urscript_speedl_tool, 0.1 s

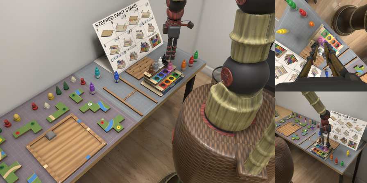R 165 770 1010, -1 100 -1, 4 -1 -100, 26. Base. Camera 1722, 0 72 69, 100 0 0

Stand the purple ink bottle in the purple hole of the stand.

speedl(in_tool([-0.202, 0.065, -0.078, 0.00, 0.00, 0.00]), a=5)
rq_move(196)
set_base([0.000, 0.000, 0.00])
